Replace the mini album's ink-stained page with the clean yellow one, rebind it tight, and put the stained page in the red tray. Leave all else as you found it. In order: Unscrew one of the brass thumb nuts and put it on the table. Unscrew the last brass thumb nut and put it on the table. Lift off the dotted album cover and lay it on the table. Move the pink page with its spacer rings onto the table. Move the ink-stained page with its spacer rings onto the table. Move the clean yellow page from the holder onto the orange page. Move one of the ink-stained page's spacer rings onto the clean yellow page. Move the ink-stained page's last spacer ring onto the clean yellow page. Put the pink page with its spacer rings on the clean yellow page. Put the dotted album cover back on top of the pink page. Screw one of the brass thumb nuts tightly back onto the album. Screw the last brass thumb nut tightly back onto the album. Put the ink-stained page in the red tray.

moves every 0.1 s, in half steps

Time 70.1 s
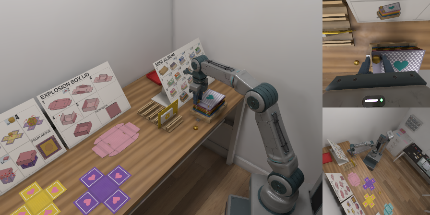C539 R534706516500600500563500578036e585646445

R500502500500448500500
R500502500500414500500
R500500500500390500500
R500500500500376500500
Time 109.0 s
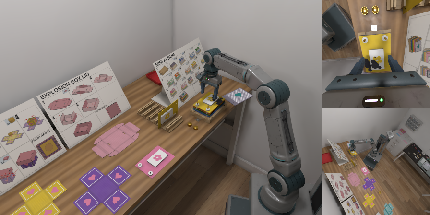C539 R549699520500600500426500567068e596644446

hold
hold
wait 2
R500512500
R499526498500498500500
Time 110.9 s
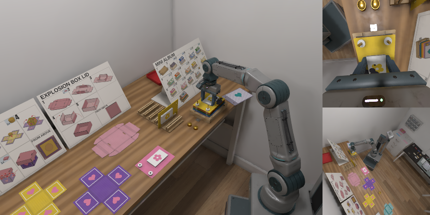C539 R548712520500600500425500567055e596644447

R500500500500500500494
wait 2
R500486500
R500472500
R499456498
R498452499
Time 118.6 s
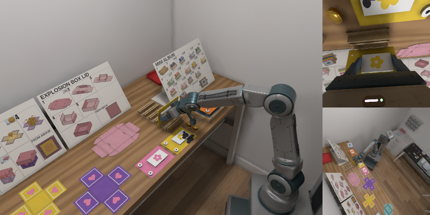C539 R492709495449573546433500426089e595638429

R515446500489516511500
R523454502479530522500
R538458508465550537500
R549454511455566546500
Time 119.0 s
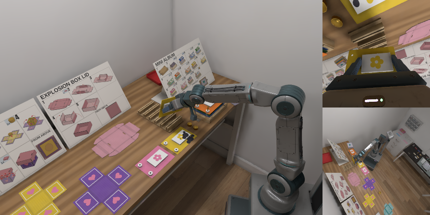C539 R498699496448571547418474448089e600636424

R556452514446576552500
R556454514445578555500
R558454515445576557500
R561458518447574554500
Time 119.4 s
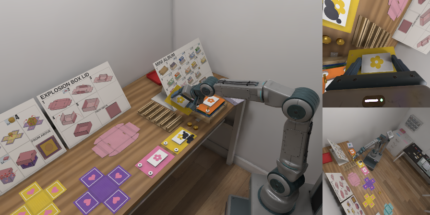C539 R509690499446569548425434511089e607634417

R567472525448570552500
R572488534449568549500
R584502547451566549500
R592508553450566551500
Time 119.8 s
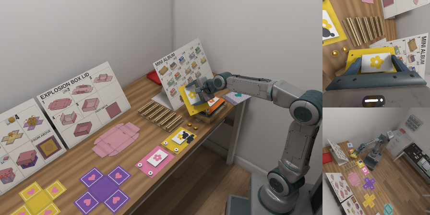C539 R525688506445568549469429564089e612633412

R597512556450568551500
R597514558448568552500
R595514559449566554500
R595514559449566554500
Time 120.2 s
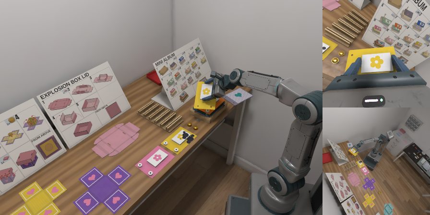C539 R544690518444566550528458586089e614633411

R592514555452562551500
R585518553455556546500
R577526551466542534500
R563534549479526522500
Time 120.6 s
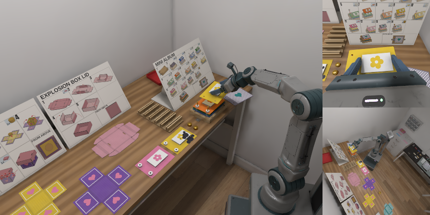C539 R560695529443564551564496577089e614633416

R542532538491512511500
R526524526497506503500
R510512512
hold
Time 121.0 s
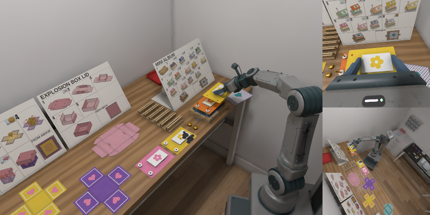C539 R565699534443564552567500574089e613634421

hold
hold
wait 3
R495500495
R485500492498498501500
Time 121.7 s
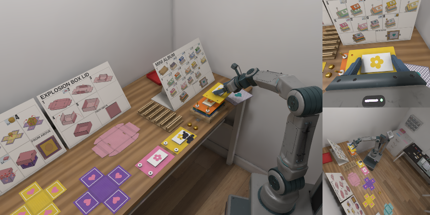C539 R564699533443564552567500574089e613634421

R469500484
R457502479
R449502475
R452502476
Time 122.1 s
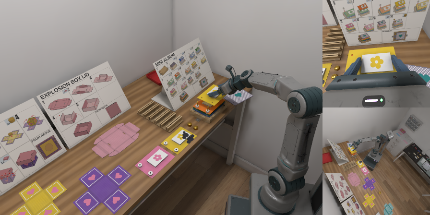C539 R556699529443565551567500575089e613634420

R462506482498500501500
R474508489
R488508495
hold
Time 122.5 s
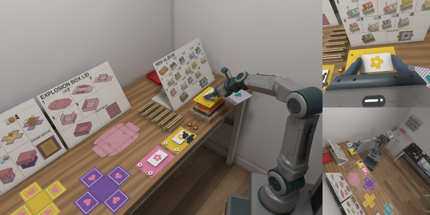C539 R551701527443565550567501575089e612634419

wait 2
R500500500
hold
R500502500
R500506500
R500510500
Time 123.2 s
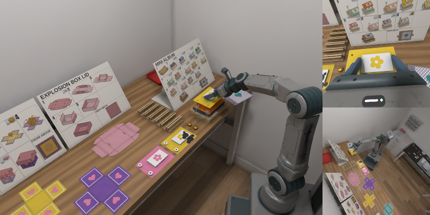C539 R551701527443565550567501575089e612634419

R500512500
R500512500
R500512500
R500512500
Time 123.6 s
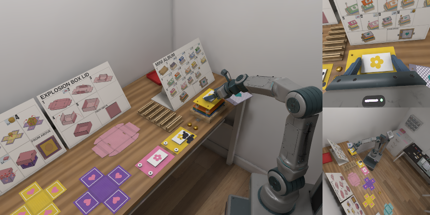C539 R551704527443565550567501575089e612634420

R500512500
R500512500499500498500
R500500500500500500500
hold
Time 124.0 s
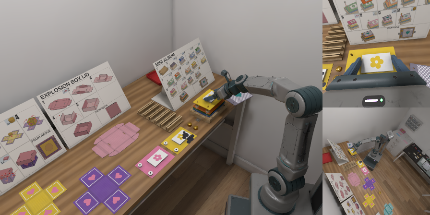C539 R551705527443565550567502575089e612634421

hold
hold
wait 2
R500500500499500498500
hold
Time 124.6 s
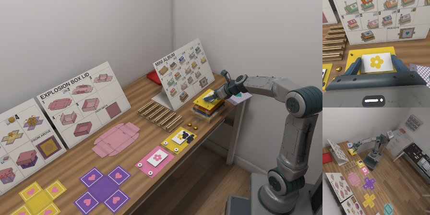C539 R551705527443565550567501575089e612634420

R498500499
hold
R499502498502500499500
R502502499
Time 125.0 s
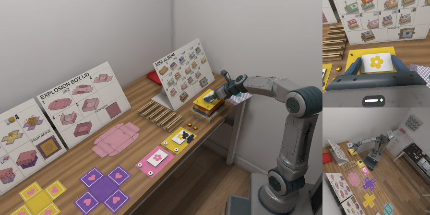C539 R551705527443565550567501574089e612634420

R502502501
hold
R501502502
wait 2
R500502500
R500504500
R500508500
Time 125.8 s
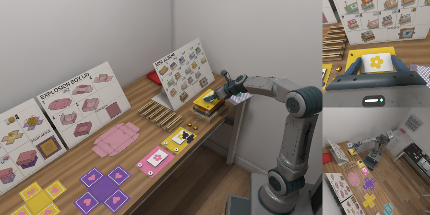C539 R551705527443565550567501575089e612634420

R500512500
R500500500500500500500
hold
R500492500500500500500
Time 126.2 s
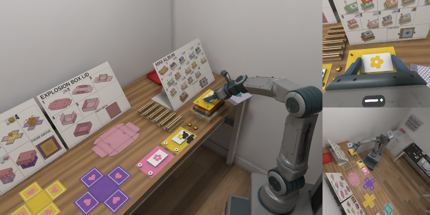C539 R551705527443565550567501574089e612634420

hold
R500500500
hold
hold
R502500501
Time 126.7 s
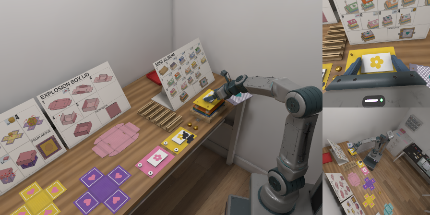C539 R551705527443565550567501575089e612634420

hold
R501502502
R499502502
R498500501
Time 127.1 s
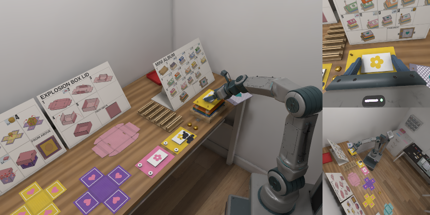C539 R551705527443565550567501575089e612634421

R498498499
R499500498
R501500498
R502500499
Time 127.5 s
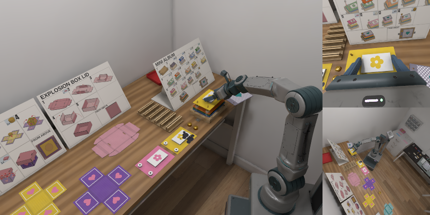C539 R551705527443565550567501575089e612634421

hold
R501502502
hold
R500506500
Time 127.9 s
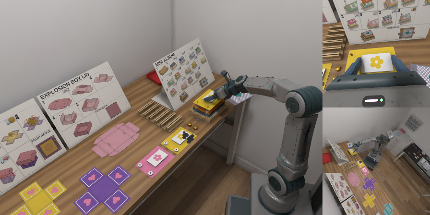C539 R551705527443565550567501575089e612634421

R500508500
R500510500
R500510500
R500510500
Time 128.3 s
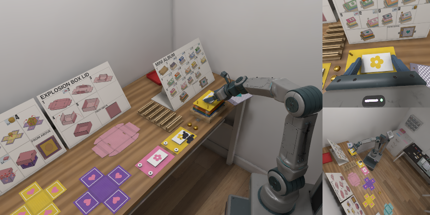C539 R551707527443565550567501575089e611634421

R500510500
R500510500
R500510500
R500506500
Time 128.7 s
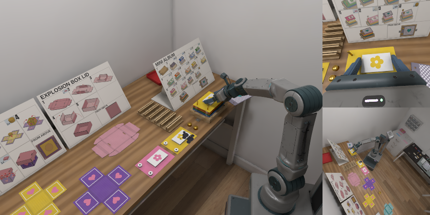C539 R551709527443565550567501575089e611634422

hold
hold
R500500500500500500513
hold
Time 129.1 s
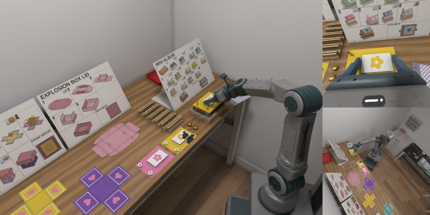C539 R551709527443565550567501575102e611634422

hold
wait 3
R500488500
R500474500502500499460
R499456496501498498460
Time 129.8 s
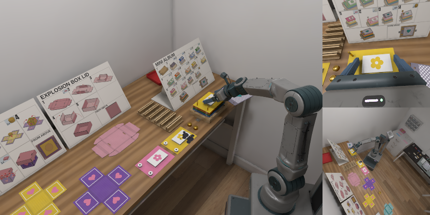C539 R551707527443565550567500575102e611634421

R495450491501496496460
R482462474503490487500
R467482455504482476460
R449496429505470465471
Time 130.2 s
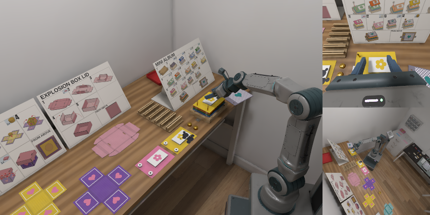C539 R548700522446569548561493579062e613633417

R439504413507462457500
R433506400506456453500
R432510398505452451500
R432514398502450454500
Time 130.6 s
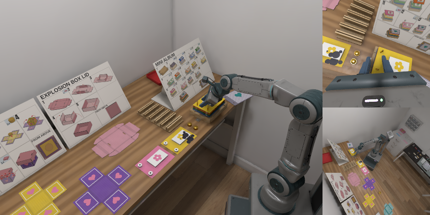C539 R536701503457583537530474592033e612633413

R432520398500448454500
R432528398496448457500
R432534398495446460500
R432536398494444462500
